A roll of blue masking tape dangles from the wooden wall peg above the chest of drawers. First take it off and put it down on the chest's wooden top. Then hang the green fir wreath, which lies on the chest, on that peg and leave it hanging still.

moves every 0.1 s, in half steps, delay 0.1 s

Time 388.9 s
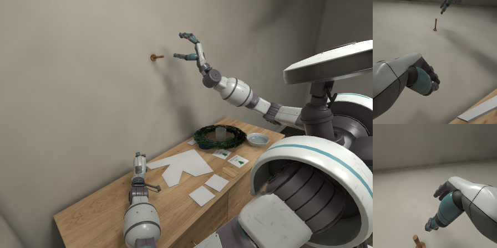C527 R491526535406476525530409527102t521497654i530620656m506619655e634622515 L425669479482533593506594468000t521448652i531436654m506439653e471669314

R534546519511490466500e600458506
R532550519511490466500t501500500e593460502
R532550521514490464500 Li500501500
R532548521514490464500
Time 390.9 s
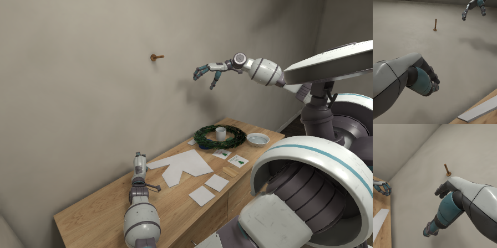C527 R524583555442581509420445478110t522493653i530623655m506623654e670596514 L425669479482533593506594468000t520451653i530436654m506437654e471669314

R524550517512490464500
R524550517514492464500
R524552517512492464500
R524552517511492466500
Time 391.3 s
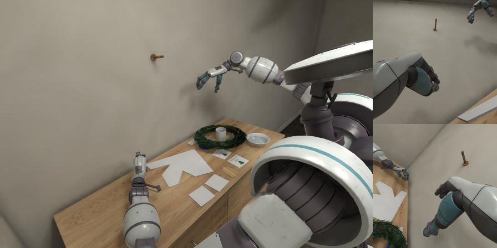C527 R531595559463592513411469468110t522493653i530623655m506623654e665593516 L425669479482533593506594468000t520451653i530436654m506437654e471669314

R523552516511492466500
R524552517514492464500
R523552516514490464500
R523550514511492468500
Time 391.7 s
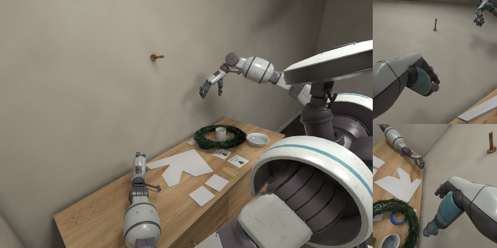C527 R537607563487597520408496460110t522493653i530623655m506623654e660590517 L425669479482533593506594468000t520451653i530436654m506437654e471669314

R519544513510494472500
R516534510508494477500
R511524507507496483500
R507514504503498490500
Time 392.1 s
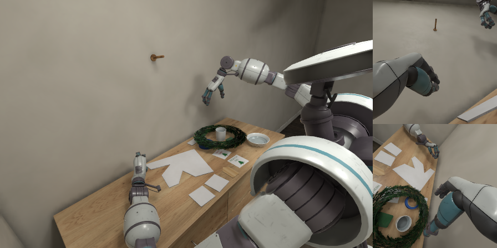C527 R542616566506596527412518455110t522493653i530623655m506623654e655589518 L425669479482533593506594468000t520451653i530436654m506437654e471669314

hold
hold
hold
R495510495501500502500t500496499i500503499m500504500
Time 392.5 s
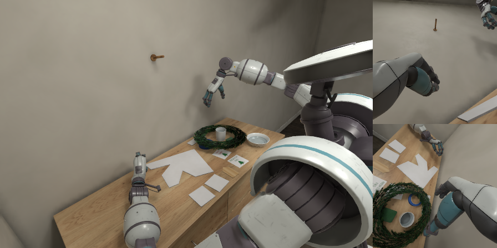C527 R543618567509595529414522455110t522493653i530623655m506623654e654589518 L425669479482533593506594468000t520451653i530436654m506437654e471669314

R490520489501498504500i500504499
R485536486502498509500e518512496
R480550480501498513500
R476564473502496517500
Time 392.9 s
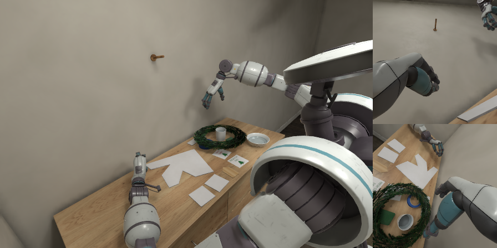C527 R541622565506595530413520454117t521490653i530627654m506627654e656591518 L425669479482533593506594468000t520451653i530436654m506437654e471669314

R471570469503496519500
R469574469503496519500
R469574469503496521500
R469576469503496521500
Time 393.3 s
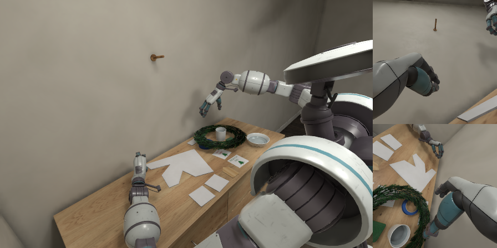C527 R534639558491595532413508452118t521489652i530627654m506627654e663600516 L425669479482533593506594468000t520451653i530436654m506437654e471669314

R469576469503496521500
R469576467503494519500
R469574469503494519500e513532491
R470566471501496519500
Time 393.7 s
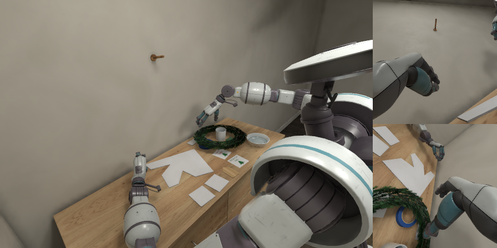C527 R527653552479592533414498450118t521489652i530627654m506627654e666607514 L425669479482533593506594468000t520451653i530436654m506437654e471669314

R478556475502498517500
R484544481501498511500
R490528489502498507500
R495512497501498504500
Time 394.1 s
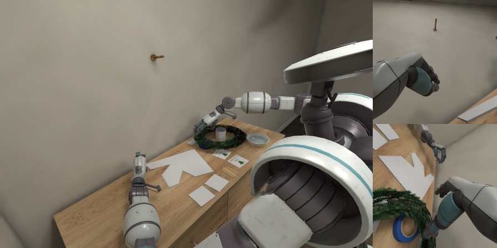C527 R522665547468589533415489448118t522489652i530627654m506627654e667613513 L425669479482533593506594468000t520451653i530436654m506437654e471669314

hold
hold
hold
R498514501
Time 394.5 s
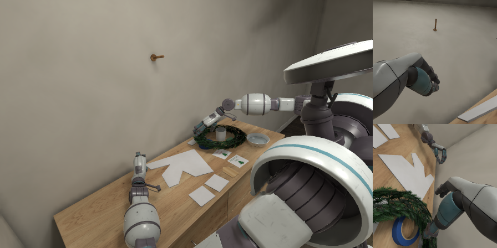C527 R521667546466588533416487447118t522489652i530627654m506627654e667614512 L425669479482533593506594468000t520451653i530436654m506437654e471669314

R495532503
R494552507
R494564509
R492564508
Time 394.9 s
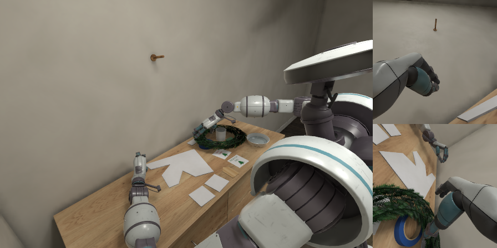C527 R520675547466588533416487447118t522489652i530627654m506627654e665618512 L425669479482533593506594468000t520451653i530436654m506437654e471669314

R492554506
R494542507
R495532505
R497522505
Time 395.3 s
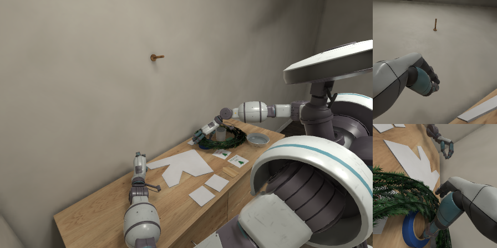C527 R519685548466588533416487447118t522489652i530627654m506627654e663622511 L425669479482533593506594468000t520451653i530436654m506437654e471669314

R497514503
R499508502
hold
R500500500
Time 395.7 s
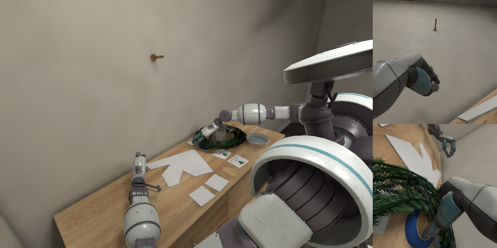C527 R518689549466588533416487447118t522489652i530627654m506627654e661624511 L425669479482533593506594468000t520451653i530436654m506437654e471669314

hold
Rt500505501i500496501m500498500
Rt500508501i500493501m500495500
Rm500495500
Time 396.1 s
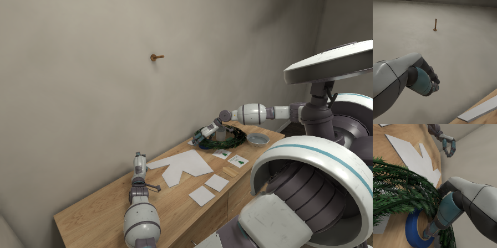C527 R518689549466588533416487447116t522490653i530627654m506627654e661624511 L425669479482533593506594468000t520451653i530436654m506437654e471669314

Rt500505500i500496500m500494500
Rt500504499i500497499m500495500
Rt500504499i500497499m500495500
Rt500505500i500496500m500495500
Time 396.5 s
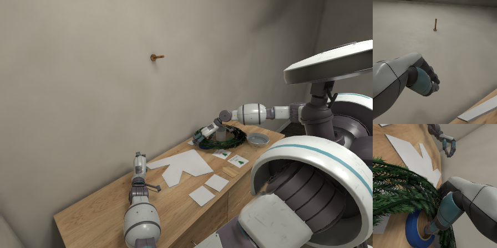C527 R518689549466588533416487447100t522499653i530619655m506620654e661624511 L425669479482533593506594468000t520451653i530436654m506437654e471669314

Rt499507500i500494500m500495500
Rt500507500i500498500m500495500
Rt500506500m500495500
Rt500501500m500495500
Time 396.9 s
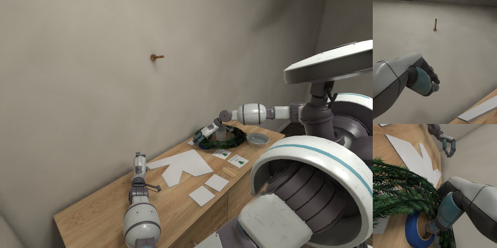C527 R518689549466588533416487447088t521506653i530614654m506614654e661624511 L425669479482533593506594468000t520451653i530436654m506437654e471669314

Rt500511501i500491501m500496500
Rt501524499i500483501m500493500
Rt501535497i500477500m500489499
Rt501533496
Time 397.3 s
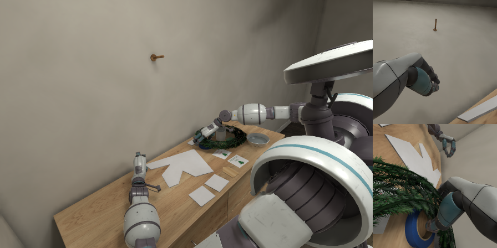C527 R518689549466588533416487447083t522509653i530612655m506612654e661624511 L425669479482533593506594468000t520451653i530436654m506437654e471669314

R500496500t501533496i499477499m500488499
R500490500
R500480500
R500470500i499479500
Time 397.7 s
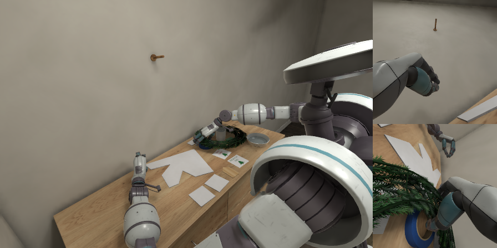C527 R518688549466588533416487447081t523510653i530611654m506611654e662623511 L425669479482533593506594468000t520451653i530436654m506437654e471669314

R500464500
R500462500
R500464500501500496500e500478506
R501470498t498533495e500478506
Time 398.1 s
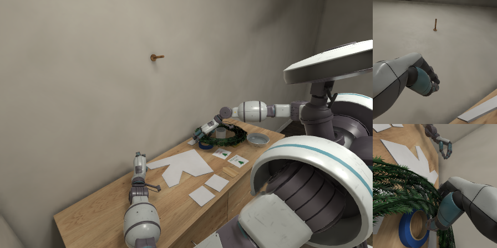C527 R518682549465588533416486447081t523509654i530611655m505611654e663621512 L425669479482533593506594468000t520451653i530436654m506437654e471669314

R500478500e501484504
R500486500501500496500
R500492500
hold
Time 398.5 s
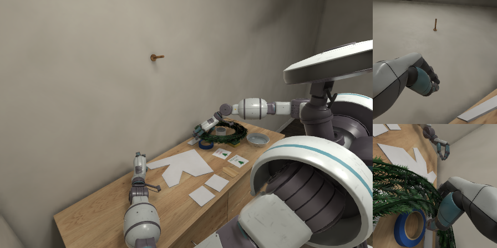C527 R518677549466588533416487447081t523510653i530611655m505611654e663618513 L425669479482533593506594468000t520451653i530436654m506437654e471669314

hold
R501490498 L498494491502502499500t501499500m500499500
R501482498 L496486482505504497500t500513503i500486503m500484504
R501470498503500497500 L496476470508506494500t500540504i502459505m499456505
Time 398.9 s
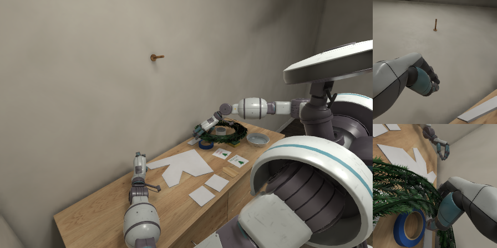C527 R518676549466588533416487447081t523510653i530611655m505611654e663618513 L425668478483532593507595468000t520451653i530436654m506437654e471668314

R502462499 L494468459511510489500t501553501i500442500m500443501
R502448499t497533496m502489500 L490458444516514486500t501544498i499455497m501459498
R501440498 L488450437519516484500t501527495i498475495
R496434491499498498500 L487448432521516485500t500512497m500489497
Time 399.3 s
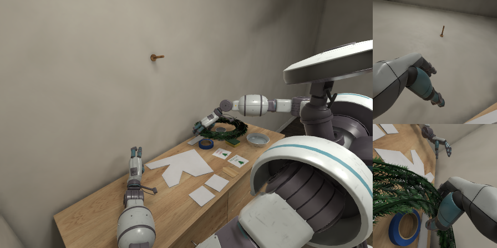C527 R518668549466588533416487447081t523510653i530611655m505611654e664615513 L424661470491525596512596476097t521500655i531383657m505382657e468663307

R493436480498494501500 L487448432521516483500m500493498
R486438467497492505500 L489448431521516483500
R483444456494490507500 L489446433521516483500
R476446444491486510500 L489446433521518483500
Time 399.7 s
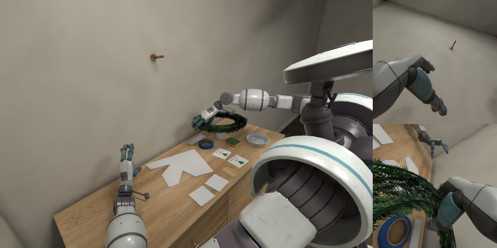C527 R516655545462587530418483445082t521510653i530611655m506612654e664612514 L422649455505511599521597488119t521512652i530373655m506372655e465657297

R472448435488482513500 L489446433521518483500
R470450428488482515500 L487448432521516483500
R470450426488482515500e487510501 L488448435521516483500
R470450426488482513500e483512502 L488446435521516483500
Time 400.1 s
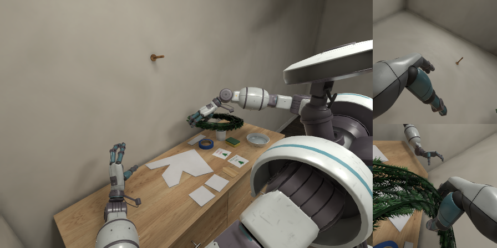C527 R510643531449585517428470438082t521510653i530611655m506612654e663614514 L420637440518494598533594499119t521512652i530373655m506372655e464651289

R470450426488482515500e479516501 L489446433521516483500
R468452427486480515500e475520500 L489448433521516483500
R468452427488480515500t501533496m501488499e471522501 L490446435521518483500
R468454427488482515500e467526499 L490446435521518483500
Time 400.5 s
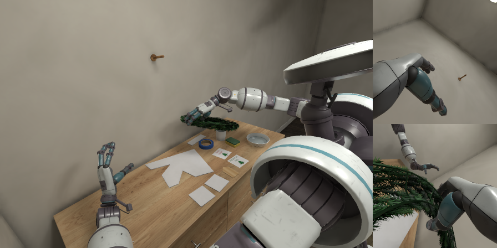C527 R503632514438578501442454433082t520510653i530611655m506612654e658617514 L418624425527477593545589509119t521512652i530373655m506372655e464647282

R470454428488482515500e465530499 L488448435521516483500
R469454430488480515500e460532495 L490446435523516483500
R471462432487480517500e454538494 L492450438521516483500
R469464438487480519500e453542490 L492454446518514486500
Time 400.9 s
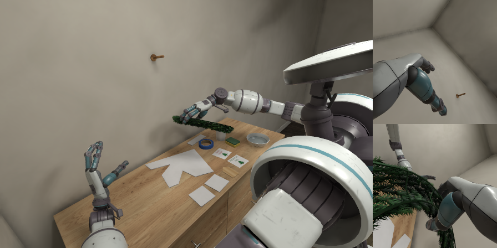C527 R495622497429569484458441431082t521509653i530611655m506611654e650625513 L416612411535459585558580515119t521512652i530373655m506372655e465643277

R471474438485478519500e448550486 L495468457515510490500
R472472441485478519500e444550483 L496472470512508493500
R472478441487478519500e441554480 L496486482506506493500
R472478441486478521500e436554477 L498492491
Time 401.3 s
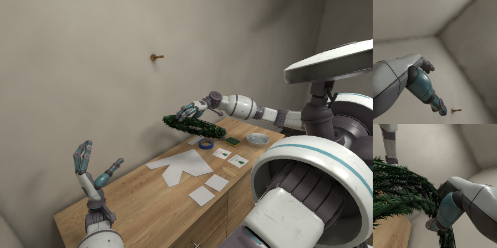C527 R489614483424554465479427435081t522509653i530611655m506611654e639635510 L415603401537448576565573518119t521512652i530373655m506372655e465640273

R470478440484478521500e433550472 L499496496502500499500
R470478440484478521500e430548469
R470478442487478519500e426546466 L500500500
R470480440487478519500e423544463
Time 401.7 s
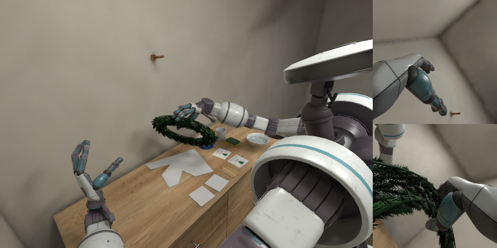C527 R483609469424536446501418443081t522509653i530611655m506611654e624647504 L414602399537446575567572519119t521512652i530373655m506372655e465640272

R470476440486478521500e422538460
R470478440484478521500e421534456
R468478440484478521500e417530453
R468478440484478521500e416524451
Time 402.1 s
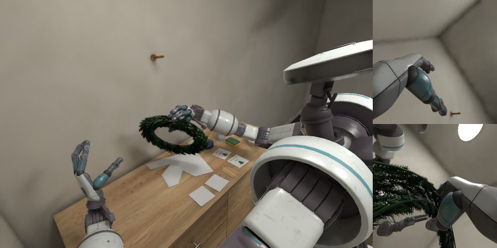C527 R477604456430517431523414455081t522509653i530611655m506611654e607656495 L414602399537446575567572519119t521512652i530373655m506372655e465640272

R469480438486478521500e414522448
R469478438486478523500e414516444
R468478440484478523500e412510441
R468476440484478521500e414504442
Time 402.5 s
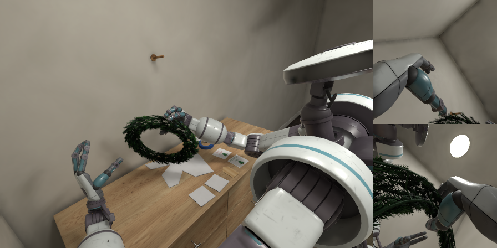C527 R470598442442497419543414472081t522509653i530611655m506611654e589662483 L414602399537446575567572519119t521512652i530373655m506372655e465640272

R470480442487480519500e418500443
R474482450489484518500e431494448
R480484459490488514500e443490458
R487488472493490511500e458492470
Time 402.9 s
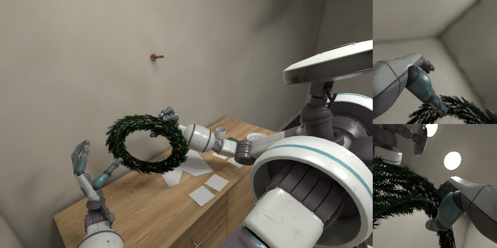C527 R464592428457478412559420491081t522509653i530611655m506611654e569662468 L414602399537445575567572519119t521512652i530373655m506372655e465640272

R493492481496494507500e472494480
R496494493498498506500e486494492
R499496498501500504500e494496498
Re498500501
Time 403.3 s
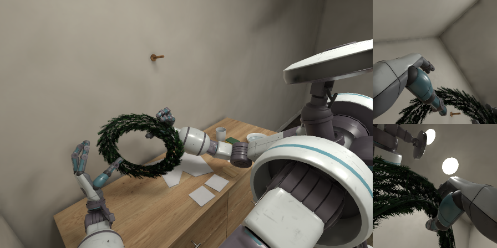C527 R462591425462474411563423496081t522509653i530611655m506611654e566661465 L414602399537446575567572519119t521512652i530373655m506372655e465640272

R502500501501500502500
hold
L502500501
R501498498 L503496511
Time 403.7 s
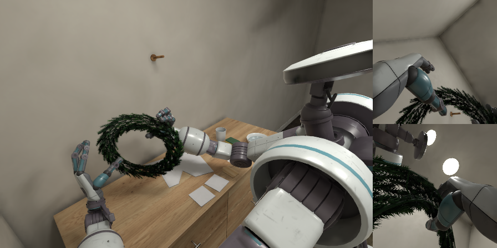C527 R462591425462474411564423495081t522509653i530611655m506611654e565661465 L414602399537446575567572519119t521512652i530373655m506372655e465640272

L504490524
L506484539498502501500
L508478554e487506534
L511474561498502499500
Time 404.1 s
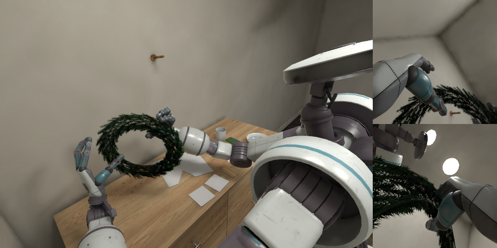C527 R462591425462474411564423495081t522509653i530611655m506611654e565661465 L415600404538446575567572518119t521512652i530373655m506372655e464642276

L511476561498502499500
L508478554
L508480546498500501500
R500498500 L509486536
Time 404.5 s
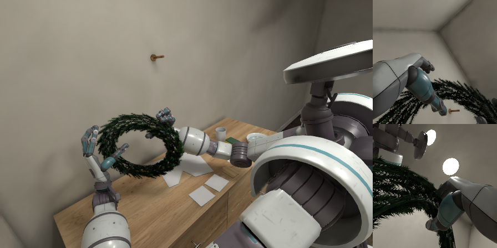C527 R462591425462474411564423495081t522509653i530611655m506611654e565661465 L417595417539447575567573517119t521512652i530373655m506372655e462645285

L507488527
L508488523
L506488522
L506492518
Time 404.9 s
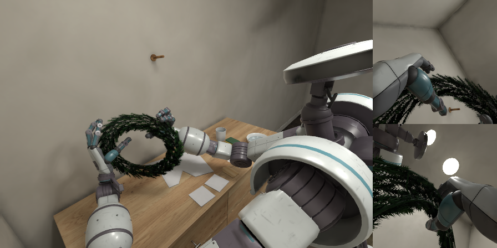C527 R462591425462474411564423495081t522509653i530611655m506611654e565661465 L419592424540448575567573516119t521512652i530373655m506372655e461646290

L503496511
hold
L502498501
hold
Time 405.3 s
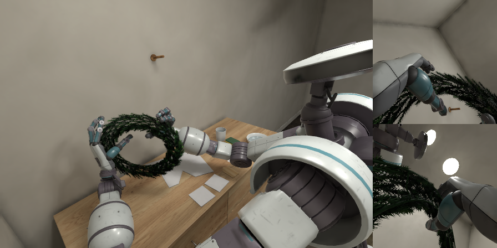C527 R462591425462474411564423495081t522509653i530611655m506611654e565661465 L420591427539448576567573516119t521512652i530373655m506372655e460647293

hold
Lt500496501i501500500m500501500
Lt500493501i500503500m500505500
Li500503500
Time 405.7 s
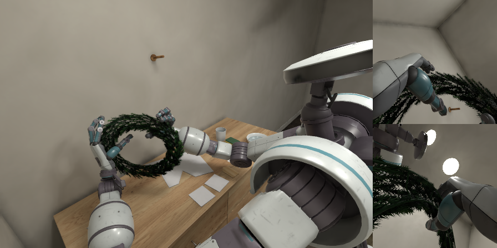C527 R462591425462474411564423495081t522509653i530611655m506611654e565661465 L420591427539448576567573516118t521511653i530374655m506372655e460647293

L500500500t500495500i500500499m500505500
Lt500496500i500493498m500505500
Lt500496500m500505500
Lt500496500m500505500
